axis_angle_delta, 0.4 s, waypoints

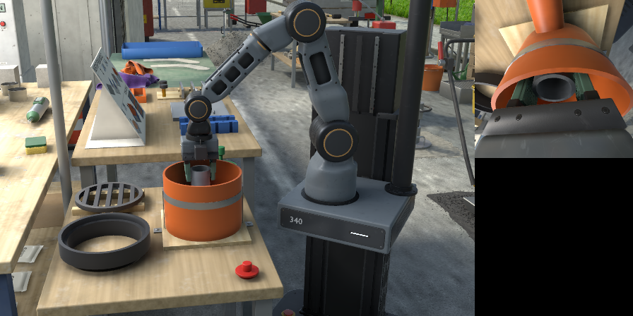R 249 -300 131, 0 1 -100, -61 80 0, 54. Base. Camera 1423 443 668, -83 -45 -33, -47 88 0

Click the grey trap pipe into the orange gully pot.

position: 0.0 0.0 -1.6; gripper: 4.4
base: 0.0 0.0 0.0
